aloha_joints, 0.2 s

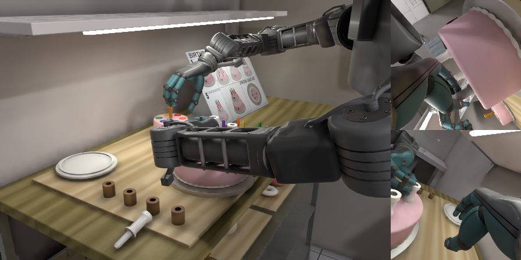R joints 64 58 -72 122 -131 41 -146, 535 -100 1017, 26 23 -94, 73 60 35, 50, tips 15 15 125, 21 79 126, 4 80 125, -12 80 122. L joints 66 47 -86 89 -19 64 -10, 500 46 991, 34 -93 -14, 94 33 7, 15, tips 15 -32 125, 21 -61 125, 4 -63 126, -12 -56 121. Torso joints 356. Base. Camera 467 855 1288, 3 -94 -34, -100 -3 0
[1.149, 0.828, -1.496, 1.545, -0.332, 1.113, -0.168, 0.15, 0.015, -0.032, 0.125, 0.021, -0.061, 0.125, 0.004, -0.063, 0.126, -0.012, -0.056, 0.121, 1.120, 1.020, -1.263, 2.122, -2.287, 0.713, -2.556, 0.52, 0.015, 0.015, 0.125, 0.021, 0.079, 0.126, 0.004, 0.080, 0.125, -0.012, 0.080, 0.122, 0.356, 0.000, 0.000, 0.000]

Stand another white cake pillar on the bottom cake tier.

[1.145, 0.825, -1.499, 1.541, -0.336, 1.111, -0.170, 0.00, 0.019, -0.051, 0.118, 0.021, -0.049, 0.122, 0.004, -0.053, 0.121, -0.012, -0.057, 0.121, 1.120, 1.021, -1.262, 2.124, -2.286, 0.714, -2.556, 0.52, 0.015, 0.015, 0.125, 0.021, 0.079, 0.126, 0.004, 0.079, 0.125, -0.012, 0.080, 0.122, 0.356, 0.000, 0.000, 0.000]
